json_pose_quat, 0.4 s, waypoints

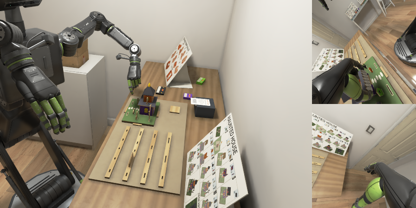R 534 -227 429, 0 0 -100, 100 0 0, 96, tips 15 -12 123, 21 106 124, 4 106 125, -13 107 122, -28 104 102. L 265 472 139, 16 7 -98, -43 90 0, 43, tips 15 -8 124, 15 -89 125, 7 -43 68, -10 -41 61, -22 -40 55. Base. Camera 1039 -524 806, -45 73 -52, 83 56 7
{"right": {"position": [0.534, -0.227, 0.429], "rotation": [0.001, -0.707, -0.707, 0.001], "gripper": 0.096, "thumb": [0.015, -0.012, 0.123], "index": [0.021, 0.106, 0.124], "middle": [0.004, 0.106, 0.125], "ring": [-0.013, 0.107, 0.122], "little": [-0.028, 0.104, 0.102]}, "left": {"position": [0.265, 0.472, 0.139], "rotation": [0.086, -0.221, 0.971, 0.017], "gripper": 0.043, "thumb": [0.015, -0.008, 0.124], "index": [0.015, -0.089, 0.125], "middle": [0.007, -0.043, 0.068], "ring": [-0.010, -0.041, 0.061], "little": [-0.022, -0.040, 0.055]}, "base": [0.000, 0.000, 0.000]}

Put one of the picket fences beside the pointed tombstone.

{"right": {"position": [0.534, -0.227, 0.428]}, "left": {"position": [0.236, 0.499, 0.081], "rotation": [0.085, -0.219, 0.972, 0.020], "gripper": 0.028, "thumb": [0.015, -0.013, 0.124], "index": [0.015, -0.085, 0.126], "middle": [0.007, -0.043, 0.069], "little": [-0.021, -0.040, 0.055]}}
